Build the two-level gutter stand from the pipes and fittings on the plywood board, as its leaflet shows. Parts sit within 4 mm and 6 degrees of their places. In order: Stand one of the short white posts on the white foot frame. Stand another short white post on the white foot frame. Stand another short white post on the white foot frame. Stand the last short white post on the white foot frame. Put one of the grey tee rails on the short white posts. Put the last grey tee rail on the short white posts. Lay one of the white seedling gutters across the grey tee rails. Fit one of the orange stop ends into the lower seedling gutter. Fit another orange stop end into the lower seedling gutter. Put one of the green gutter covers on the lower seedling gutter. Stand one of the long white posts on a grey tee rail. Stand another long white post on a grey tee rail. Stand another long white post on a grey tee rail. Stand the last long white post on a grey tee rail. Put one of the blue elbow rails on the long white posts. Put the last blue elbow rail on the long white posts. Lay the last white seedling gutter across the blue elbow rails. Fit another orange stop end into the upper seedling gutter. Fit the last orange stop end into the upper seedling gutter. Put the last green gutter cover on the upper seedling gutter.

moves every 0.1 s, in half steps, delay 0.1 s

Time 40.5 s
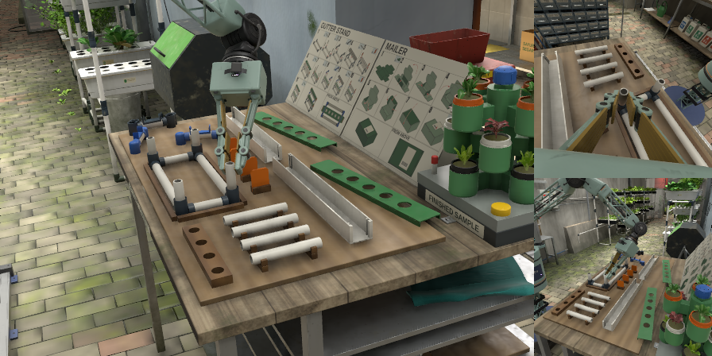C523 R470634580488571430402501518020e402499590

R500510500
R500510500
R500510500
R500510500
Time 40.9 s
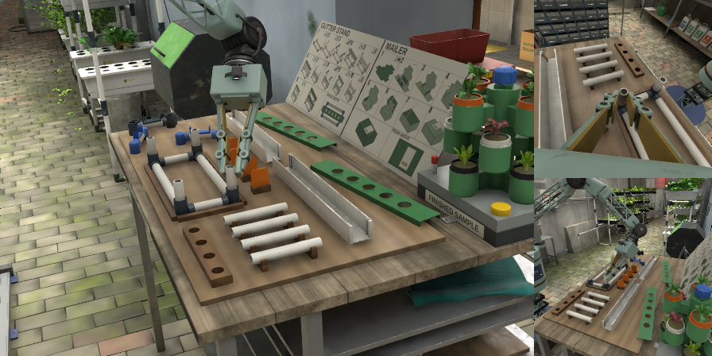C523 R470636580488571430402501518020e403500591

R500510500
R500508500
hold
hold
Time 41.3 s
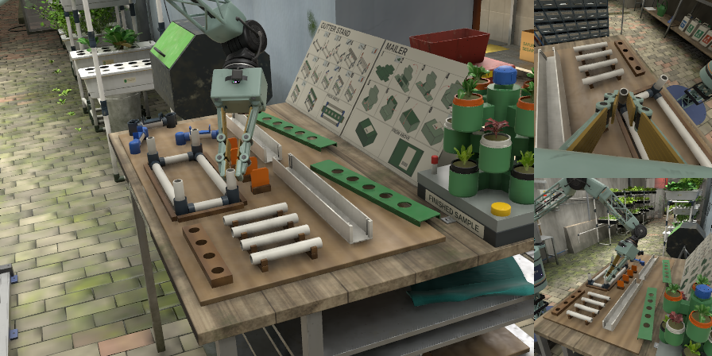C523 R470637580488571430402501518020e404502591

R500500500502500500522
hold
hold
hold
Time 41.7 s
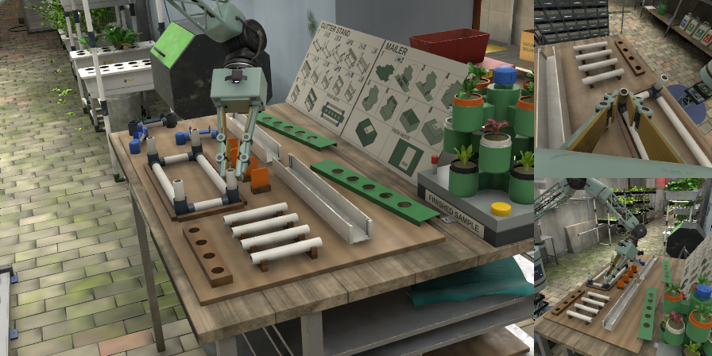C523 R470638580488571431402501518025e403501591

hold
hold
R500500502
R501492508
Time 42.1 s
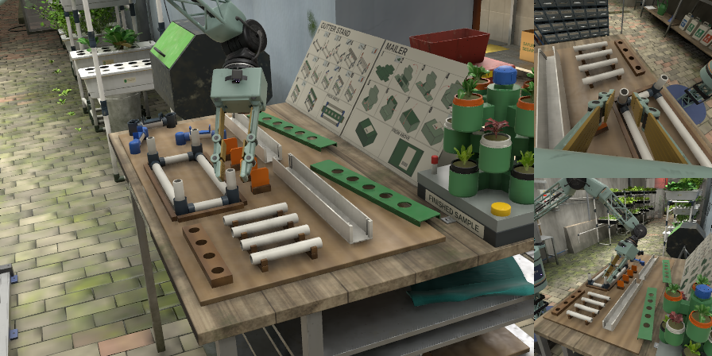C523 R470638580488571431402501518042e403501591

R502482518
R500472536
R494466555502502500500
R486466576508512499500
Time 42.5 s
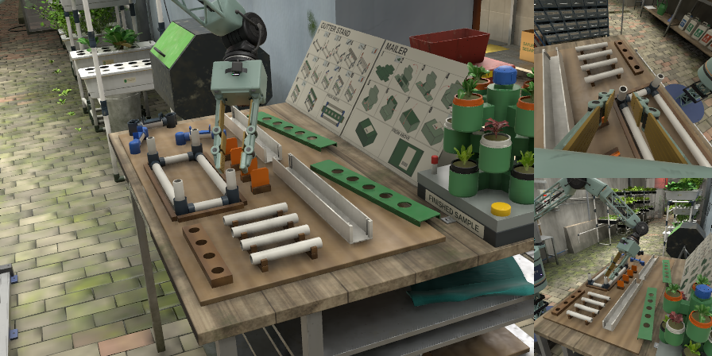C523 R470633585488572431402501518042e402501592

R477468587516522496540
R473474589519528494540
R469474590521532494540
R471476589523532494540
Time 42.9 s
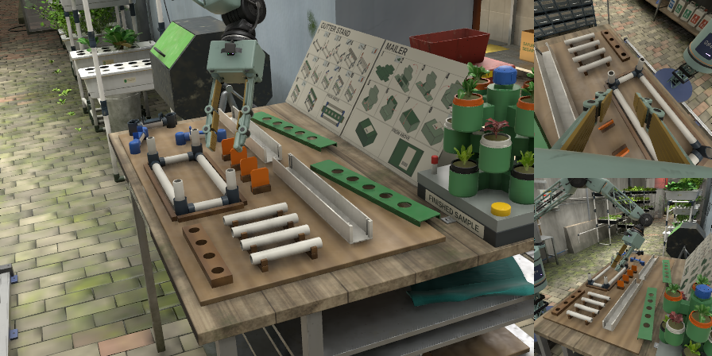C523 R465627603481579442406502533062e399499595

R471476587523532492531
R469476590523534490500
R469480592523534490500
R469480590523532488500
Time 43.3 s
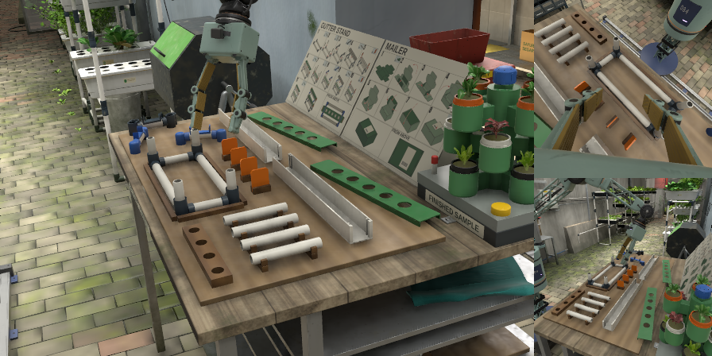C523 R459622622476588459416502554100e394494596

R469478590523532488500
R469478590521532486500
R471480589520532484500
R469482590518532484500
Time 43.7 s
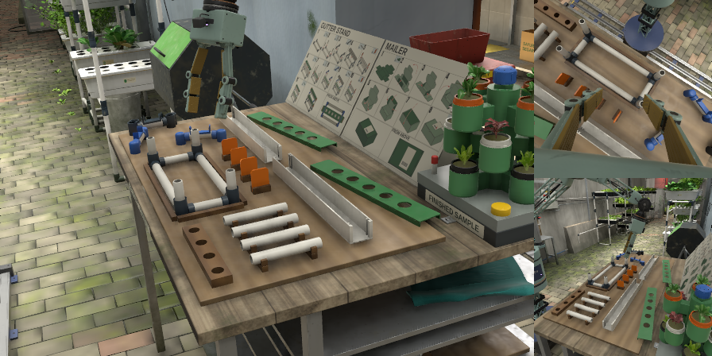C523 R452617641478595476430502571100e388486596

R467480590518532482500
R469482592518532482500
R467480590516532480500
R471484589514530480500
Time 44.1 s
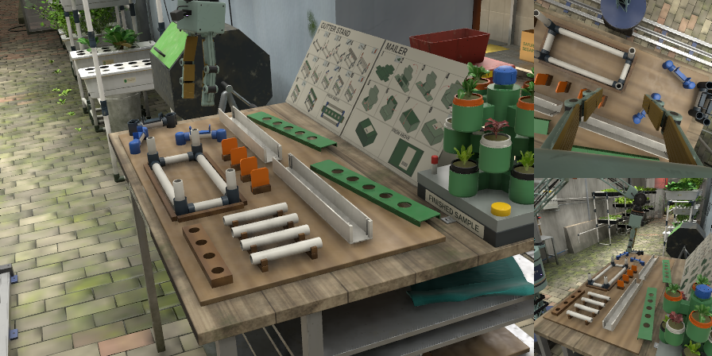C523 R445613660487599490448502585100e378478598

R469486586514528480500
R474490577510522485500
R476494563507514489500
R485502546
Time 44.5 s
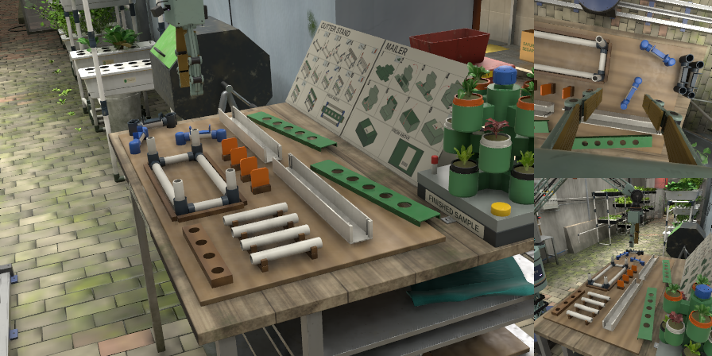C523 R439611677499600498464501593100e368472603

R491504527
R497504512
hold
hold
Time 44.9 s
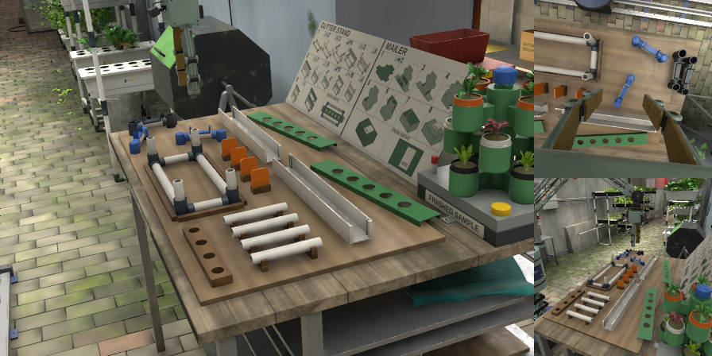C523 R437612682500600499466501594100e366473606

hold
hold
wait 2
R493494507
R482492518
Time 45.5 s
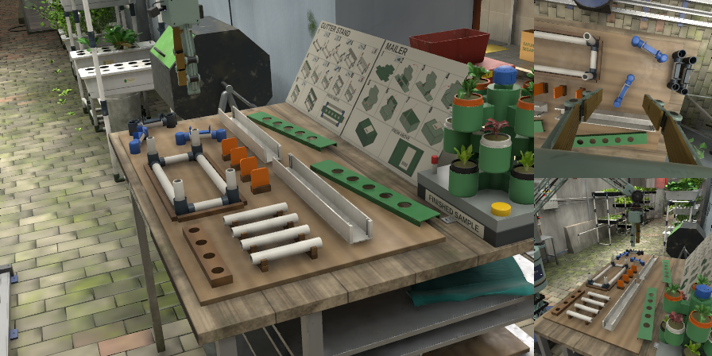C523 R437611682500600500466500594100e366473606

R462500536502500500500
R445518552504498502460
R432532565508496503460
R429540572510494503460
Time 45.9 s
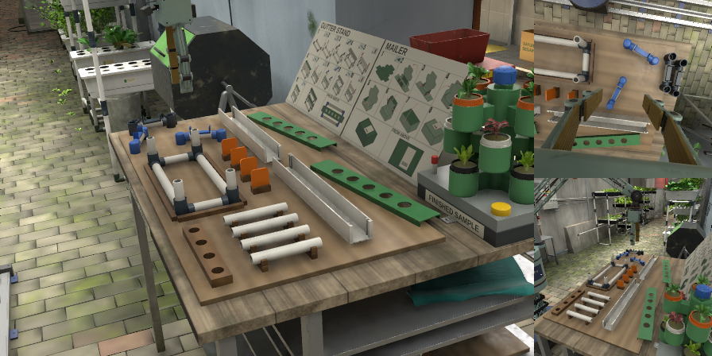C523 R430612689499600501465499594100e362473609

R427544572513494505460
R429550570513494505460
R431554568513496507471
R434552563513496507500
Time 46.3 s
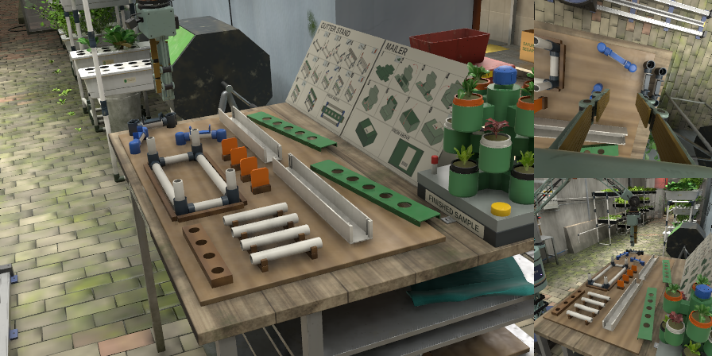C523 R415621704497600508461492592059e357476616

R447546554511496505500
R460540540
R475530527
R485520514
